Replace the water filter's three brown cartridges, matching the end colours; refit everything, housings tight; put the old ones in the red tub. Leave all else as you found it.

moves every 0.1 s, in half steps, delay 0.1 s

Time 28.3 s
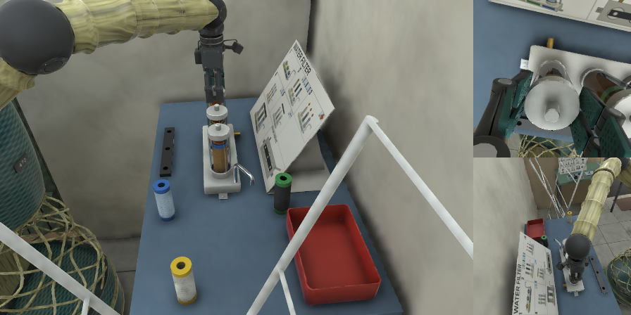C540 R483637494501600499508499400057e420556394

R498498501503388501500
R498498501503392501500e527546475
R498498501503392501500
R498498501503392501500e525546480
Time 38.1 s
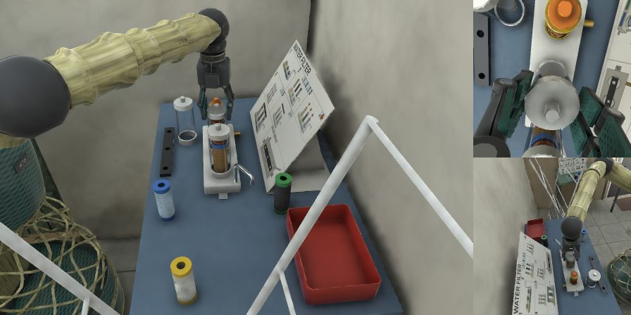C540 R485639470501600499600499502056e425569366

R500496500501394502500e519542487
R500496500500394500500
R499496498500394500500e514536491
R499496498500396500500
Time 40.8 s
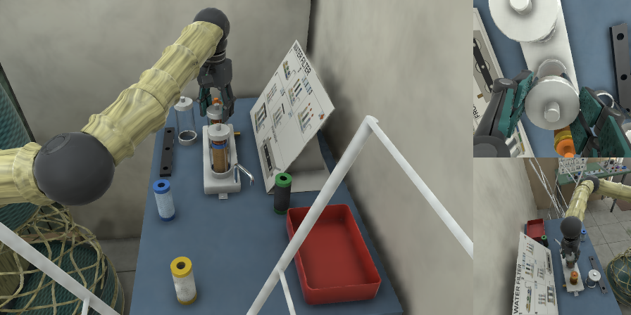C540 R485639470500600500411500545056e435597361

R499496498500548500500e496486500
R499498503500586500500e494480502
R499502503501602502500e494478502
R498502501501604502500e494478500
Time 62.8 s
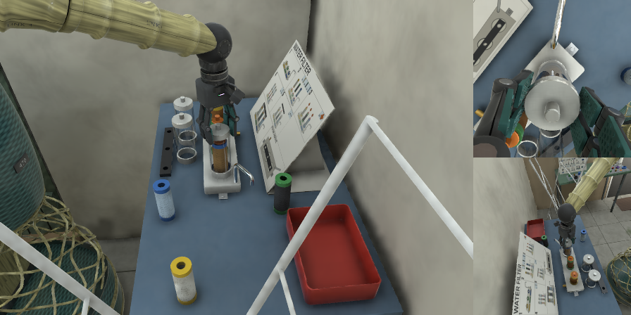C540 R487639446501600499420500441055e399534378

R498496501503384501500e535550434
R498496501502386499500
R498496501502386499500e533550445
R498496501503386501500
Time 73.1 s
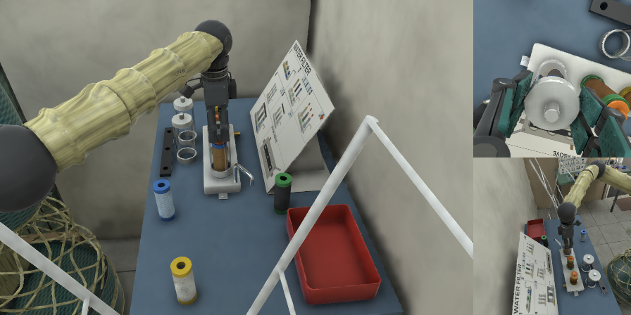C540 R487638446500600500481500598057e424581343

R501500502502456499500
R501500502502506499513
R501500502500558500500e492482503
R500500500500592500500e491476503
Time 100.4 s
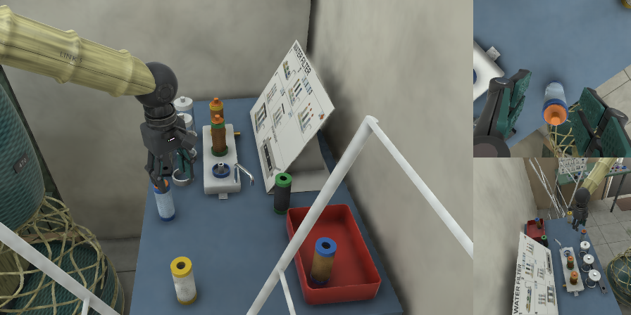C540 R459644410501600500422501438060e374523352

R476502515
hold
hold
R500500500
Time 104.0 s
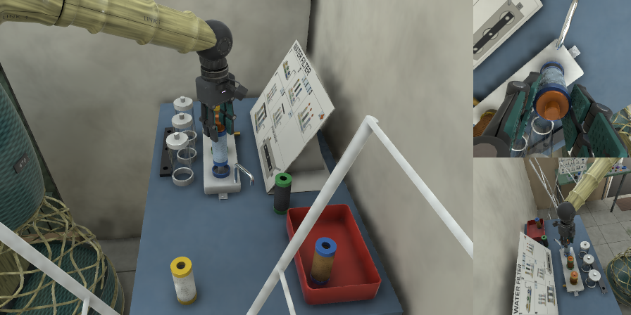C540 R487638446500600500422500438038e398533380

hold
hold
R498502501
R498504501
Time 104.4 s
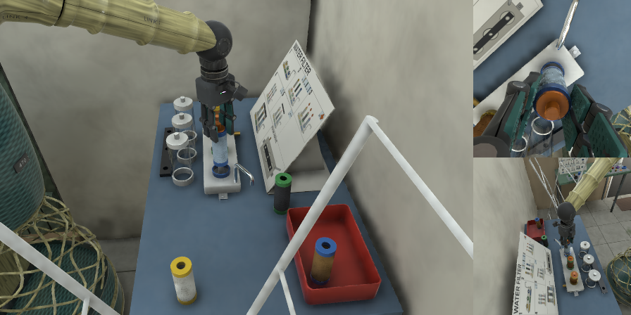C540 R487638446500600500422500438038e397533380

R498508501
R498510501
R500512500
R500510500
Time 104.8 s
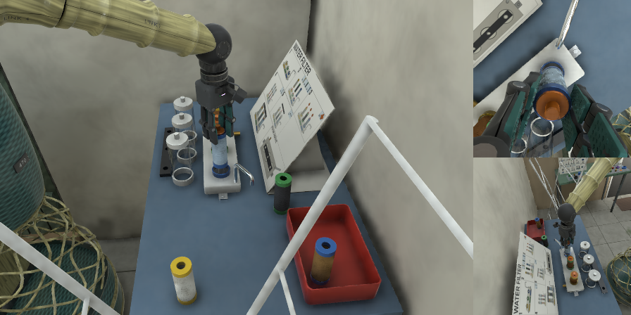C540 R487640446500600500422500438038e398533381

R500510500
R498510501
R498512501
R500510500
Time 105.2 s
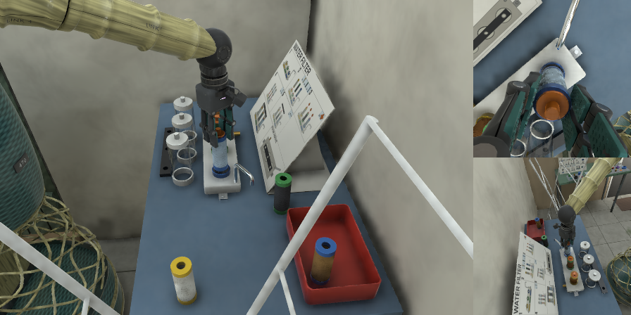C540 R487642446500600500422500438038e399533381

R500510500501500502500
R500510500
R500510500
R498510501
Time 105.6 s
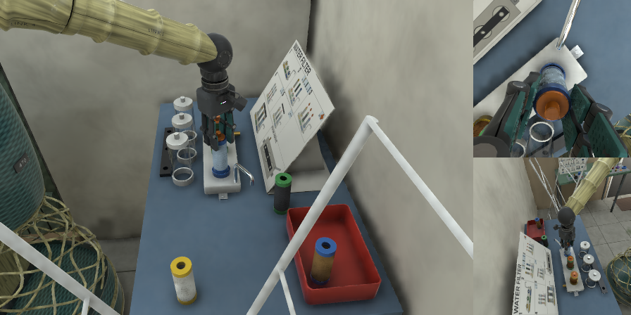C540 R487645446500600501422500438038e400534381

R498510501
R498510501
R500510500
R500510500
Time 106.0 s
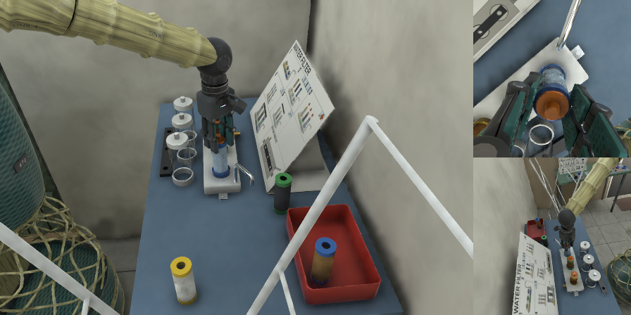C540 R487647446500600500422500438038e400535382

hold
R500500500
hold
hold
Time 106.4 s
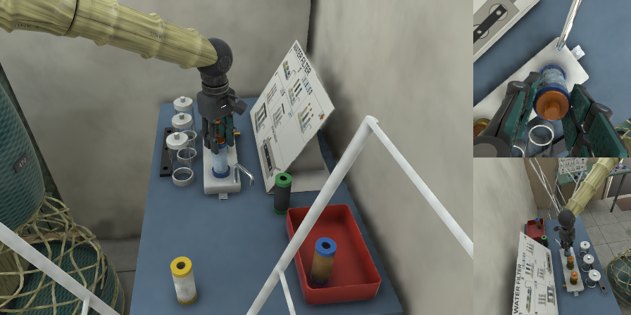C540 R487647446500600500422500438038e400535382

hold
hold
hold
R498500501500500500518
hold
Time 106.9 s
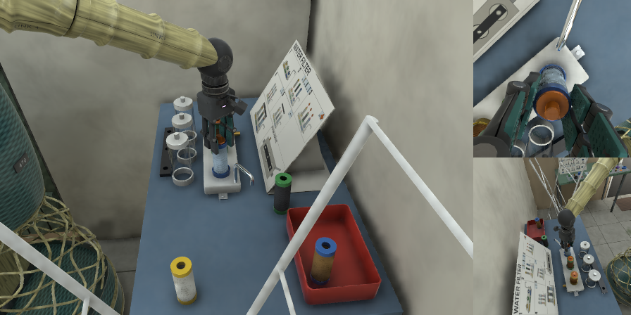C540 R487647446500600500422500438038e400535382

hold
hold
R500492500
R500476500
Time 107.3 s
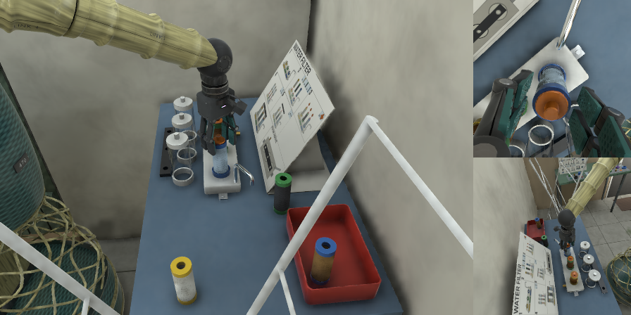C540 R487647446500600500422500438056e400535382

R501456502
R501442502
R498446518498500501490
R496466546e499496526
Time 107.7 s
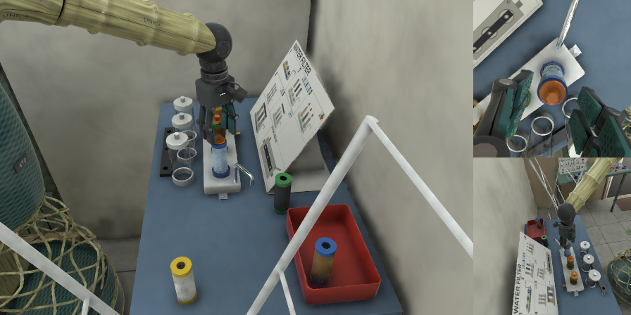C540 R487637446500600500422500438055e397532382

R496486574
R495500589
R493506584
R492506565
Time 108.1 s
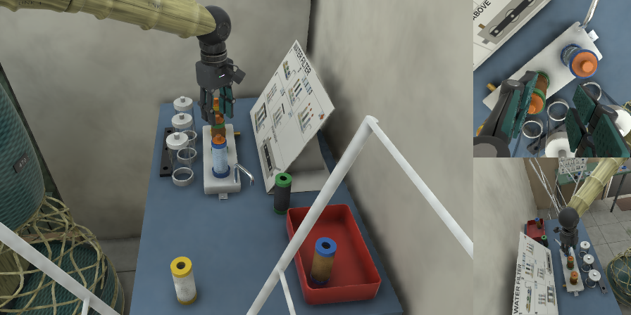C540 R486635463500600499422499437046e398532391

R497504537e507508519
R499502515e507506502
Re503502497
hold
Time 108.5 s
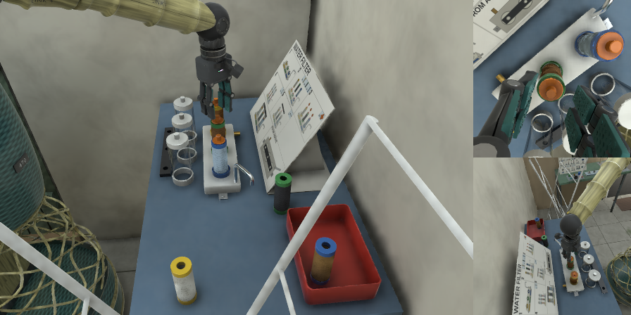C540 R485635469500600499422499438046e399534398

hold
R500510500502500499486
R500522500
R498530501
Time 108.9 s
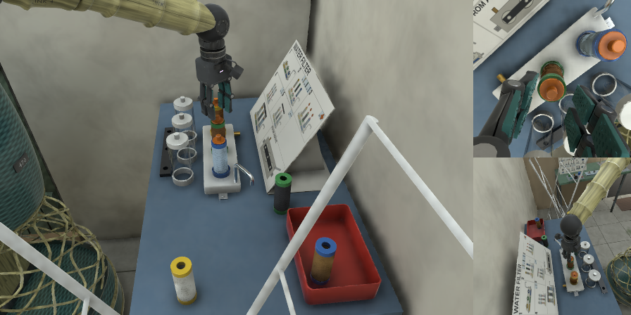C540 R485637470500600500422500438038e400534397

R499528503
R500516500
R500504500
hold
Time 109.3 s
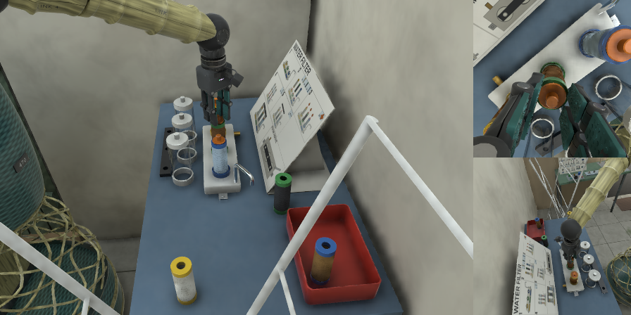C540 R485642470500600500422500437032e401535398

R500498500500500500468
hold
R500500500
hold
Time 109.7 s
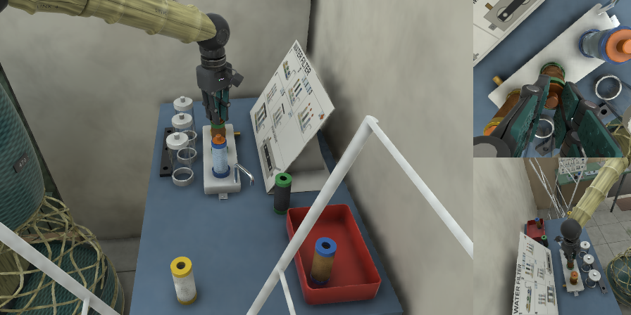C540 R485641470500600500422500437009e401535398

hold
hold
R500496500
R500482500
R503464497
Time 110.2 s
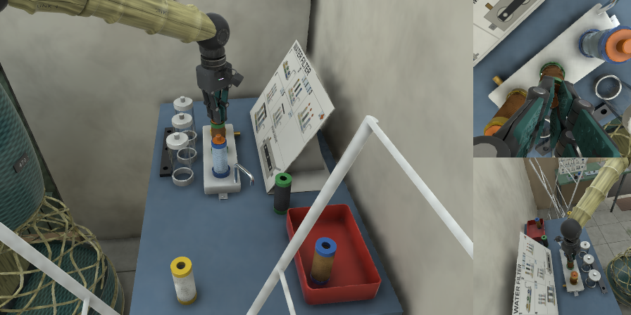C540 R485641470500600500422500437008e401535398

R517456483
R537458467
R559474446e522520468
R575490432e534532464
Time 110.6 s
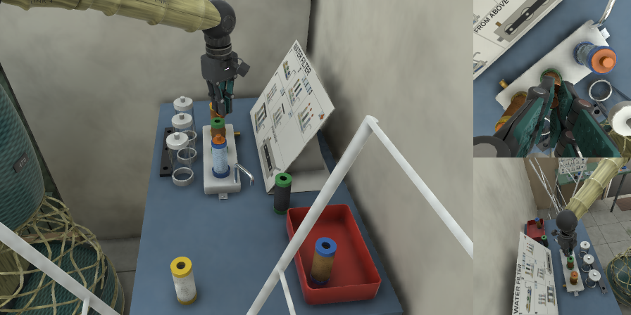C540 R490632465500600500422500437008e400534396

R583502424e537538467
R581506425e538538471
R581508425e540540475
R583510424e539544479
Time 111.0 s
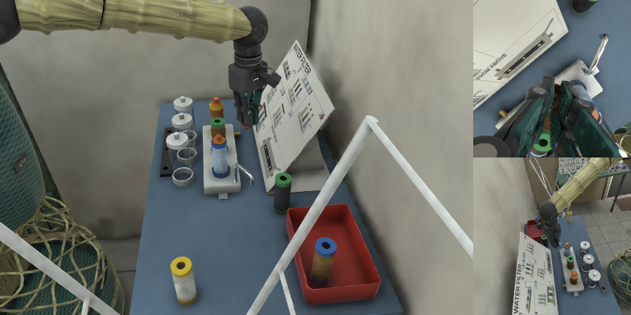C540 R508632448499600501422500438008e408542388

R581512425e540548481
R581512425e541552483
R578510428e539554485
R574510434e539554490
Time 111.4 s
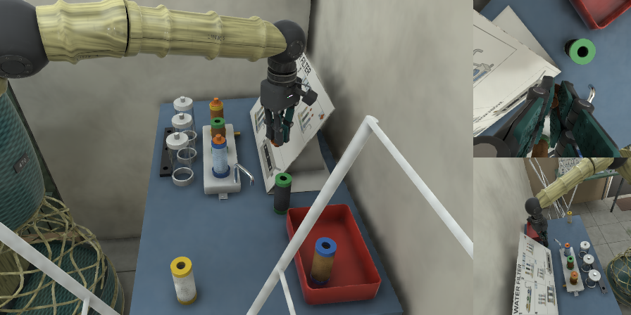C540 R525634432499600501422500438008e417553383

R558510449
R538506465
R519502482
hold
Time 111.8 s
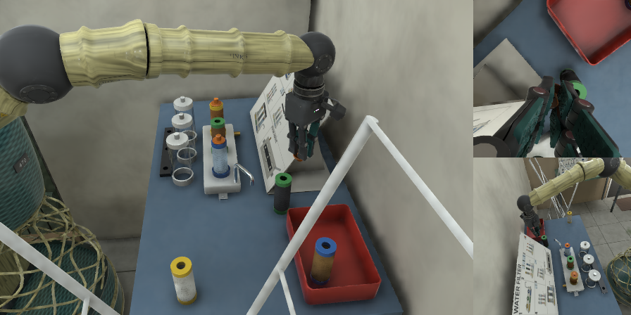C540 R536636421499600501422500438008e424562382

hold
R499498503
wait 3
R499498503
hold
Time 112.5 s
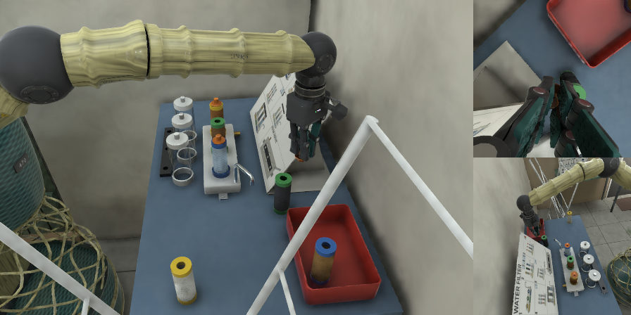C540 R537636421500600500422500438008e424563382

hold
hold
R485506495
R467514487
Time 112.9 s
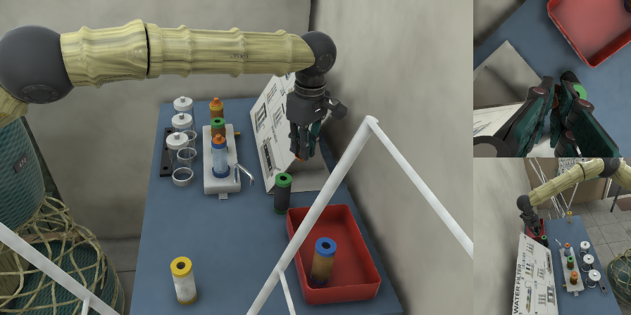C540 R536636422500600500422500437008e424563382

R452524479
R447538479
R465548487
R487548494e503510486
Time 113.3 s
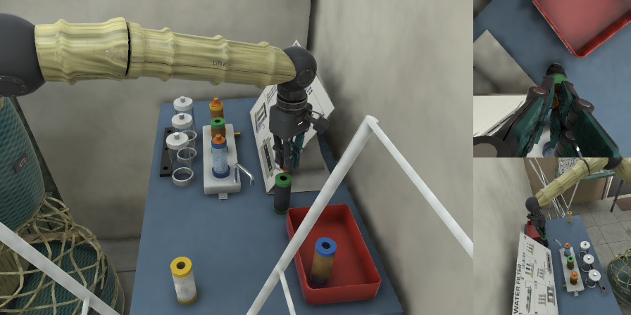C540 R527643418500600500422500437008e419556375

R498536501e510516492
R500520500
R500506500
hold
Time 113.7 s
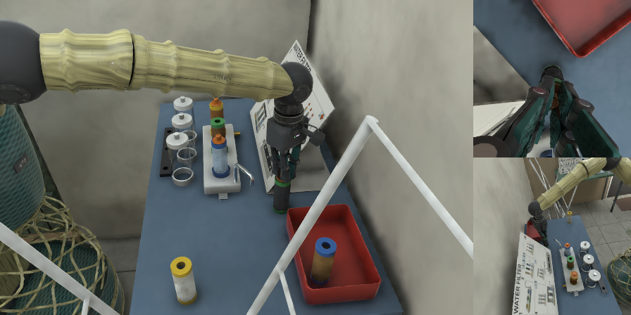C540 R526649417500600500422500437008e419558373

hold
R500500500
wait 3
R500500500500500500526
hold
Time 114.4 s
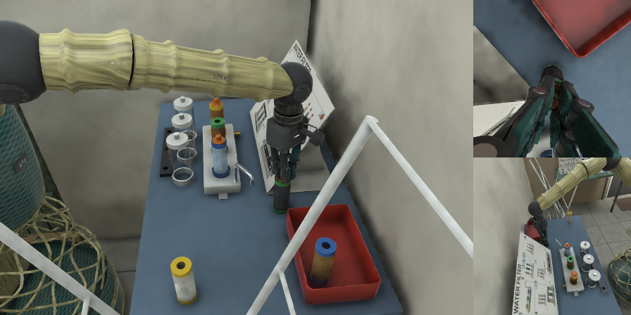C540 R526649417500600500422500437008e419558373

hold
hold
hold
R500486500
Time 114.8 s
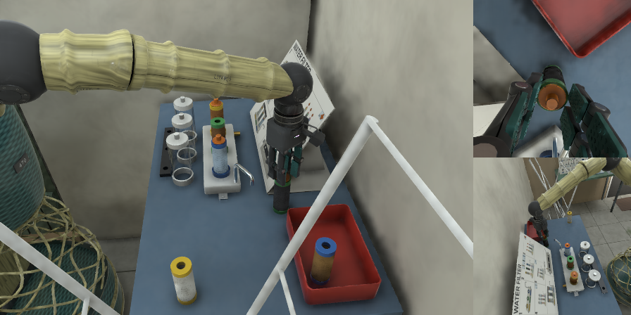C540 R526649417500600500422500437034e419558373

R499470503500500500526
R490454514
R477446530
R457452552
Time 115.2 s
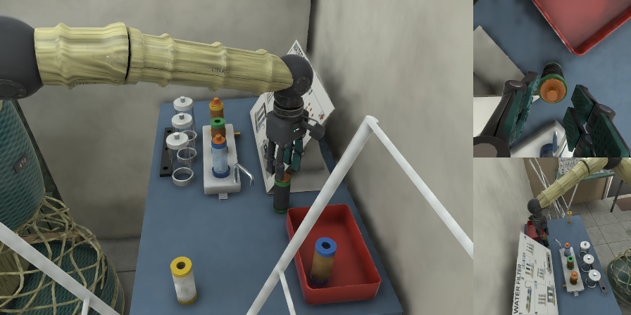C540 R525644418500600501422500438053e418555374

R442466573e470458524
R433478584e469460526
R432484587e469460533
R430490588e471464536
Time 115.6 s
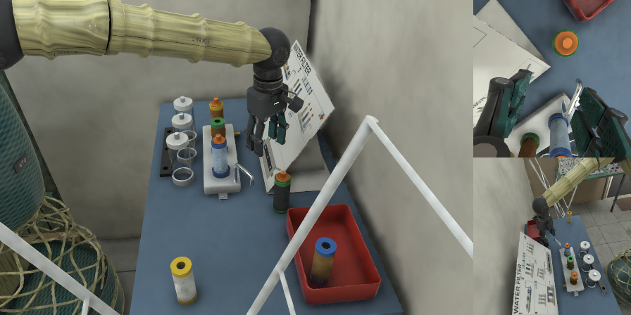C540 R514636433500600500422500437060e411546379

R430492588e473468538
R431494585e473470538
R431498585e475474541
R433504584e477478543
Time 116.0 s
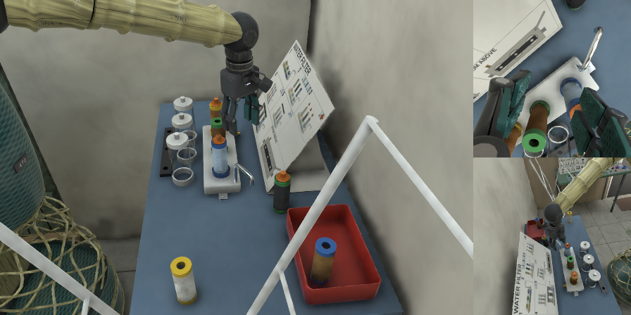C540 R499634451500600500422500438060e404538388

R436512581e482484543
R452522560e491492533
R472528534e499500522
R490520512e505502507
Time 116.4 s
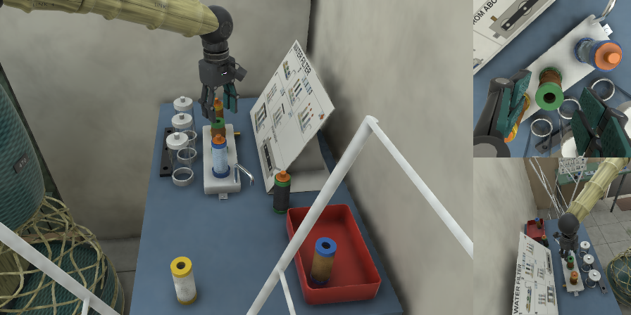C540 R486637468500600500422500438060e400534397

R497508503e504502500
Re502502499
hold
hold
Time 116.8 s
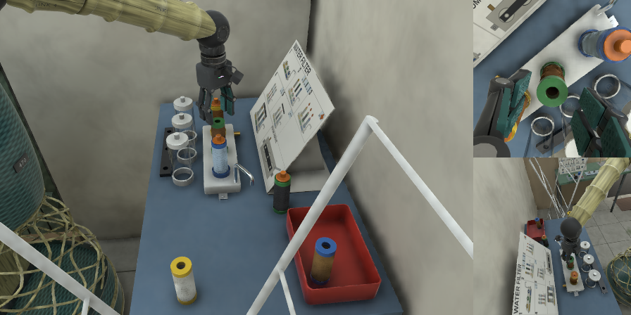C540 R485640470500600500422500438060e401535398

hold
hold
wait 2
R499514498
R497528499
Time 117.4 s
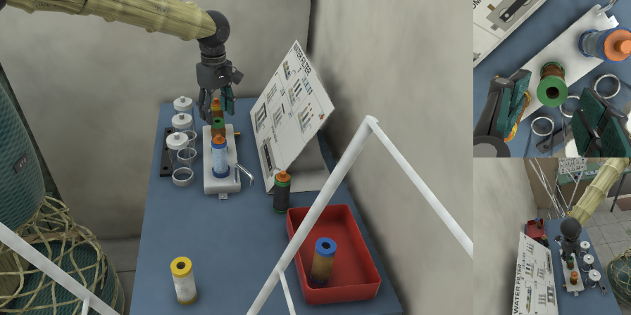C540 R485640470500600501422500438060e401535398

R498534501
R501530502
R500518500
hold
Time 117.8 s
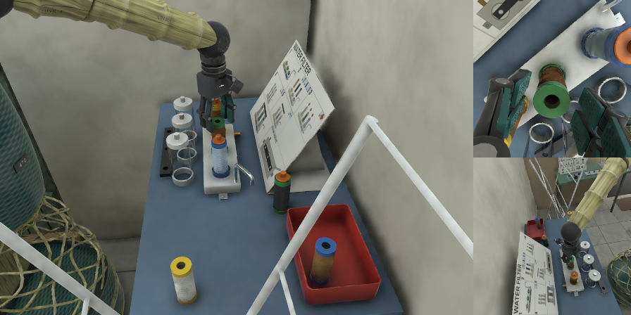C540 R485647470500600500422500438060e402536399

hold
R498498501500498500467
hold
R500500500
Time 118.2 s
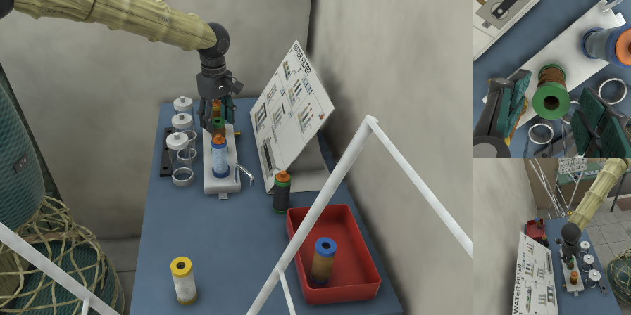C540 R485647470500600500422500437057e403537399

hold
hold
hold
R500498500
R500482500e497496497
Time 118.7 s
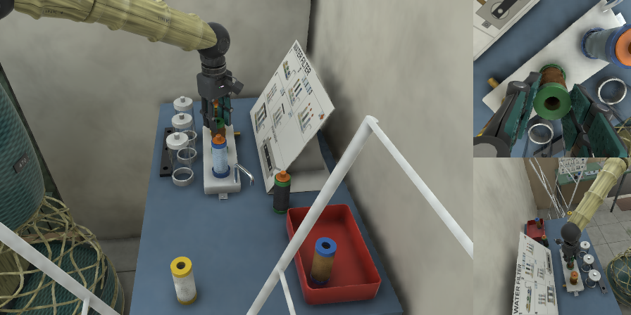C540 R485647470500600500422500437037e403537399

R500460500e489490493
R501430497e481482490
R504408494e476478488
R514398480498502501500e476478481
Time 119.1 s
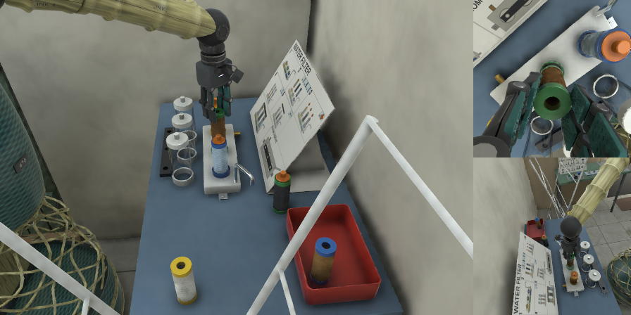C540 R485636469500600501422500437037e400534397

R523404464498504501500e483484477
R537420444500506500500e491492469
R546436429500508500500e498500465
R553452419500508500500e507506461
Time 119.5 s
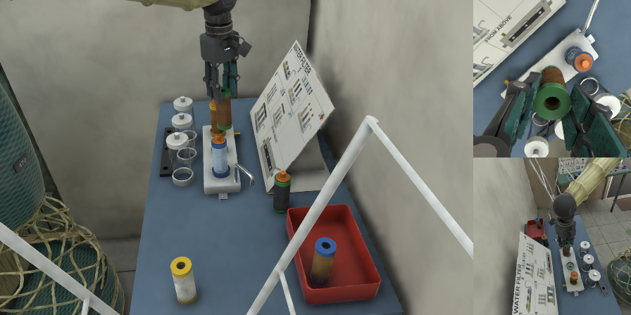C540 R491617460500600500420500440037e396531392

R555466413500506500500e511510462
R558478408500506500500e516516462
R558484408497508499500e519520465
R558488408497508499500
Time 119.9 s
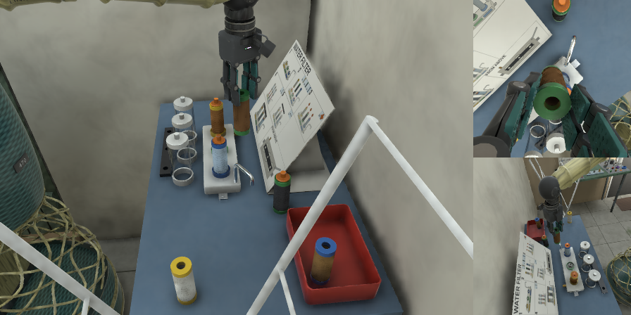C540 R503610441499600501417500444037e399533383

R558486410499506498500
R558486408500506500500
R560486408500508500500
R560488408497508499500e529536474
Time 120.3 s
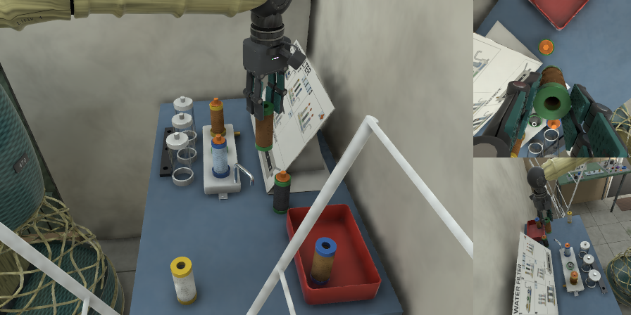C540 R516606420499600501414500448037e404539377

R558490410497506499500
R558498408499506498500
R558510410499508498500
R554532416499508498500
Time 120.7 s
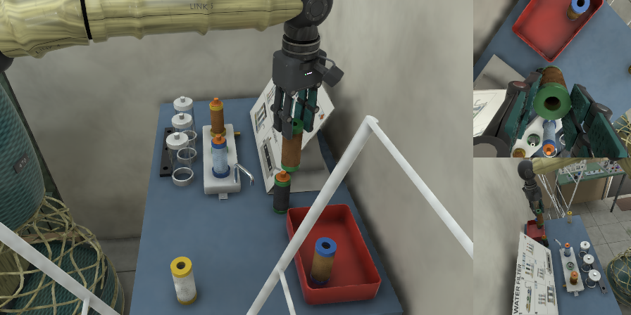C540 R528605400500600500412500453037e411547372

R549554424498508501500
R539576439498506501500
R530592455499506498500e526544473
R520600467499508498500e519538472
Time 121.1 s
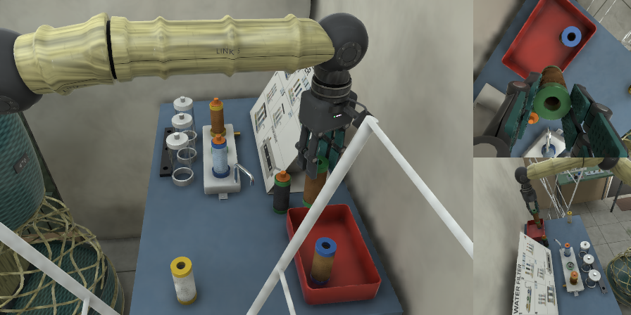C540 R538618385499600500409499458037e419558368

R512604476499508498500e515532477
R507608489499506498500e515528482
R503602497e514528486
R501584497500502500500e512524491
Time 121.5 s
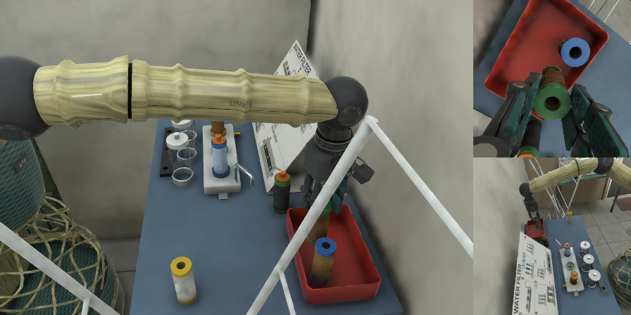C540 R541642380500600500407500462037e423566363

R500562500e508518493
R498536501
R498520501
R501506502
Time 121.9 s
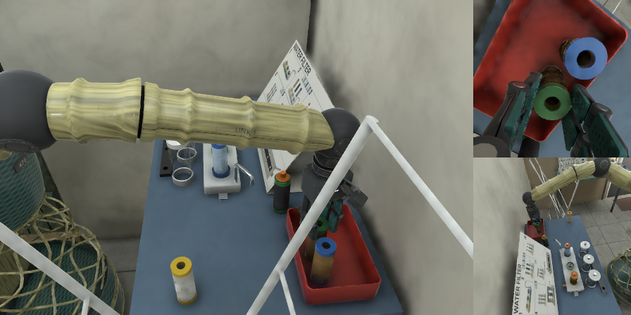C540 R541653380499600500407499463037e425571362

hold
hold
R500500500
hold
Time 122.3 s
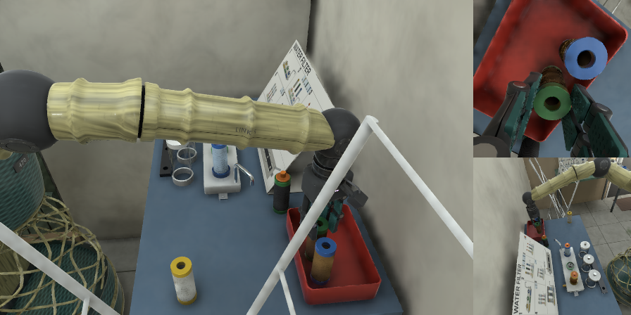C540 R541653380499600500407499463037e425571362

hold
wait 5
R500500500500500500514
hold
hold
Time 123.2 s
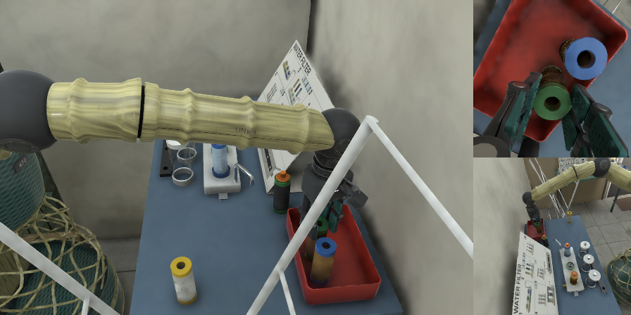C540 R541653380499600500407499463039e425571362

hold
R500494500
R499484503
R498472505
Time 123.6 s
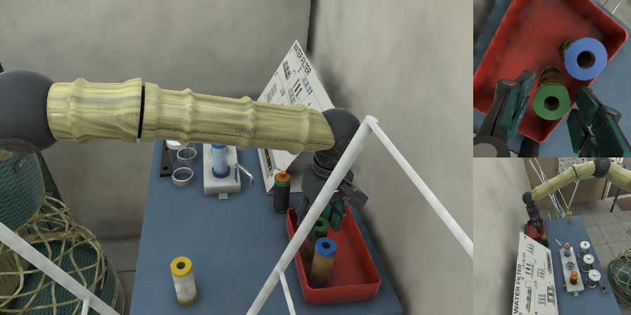C540 R541653380499600500407499463051e425571362

R495458515
R488456530500498500509
R477470558500494500500
R467484583500488500500
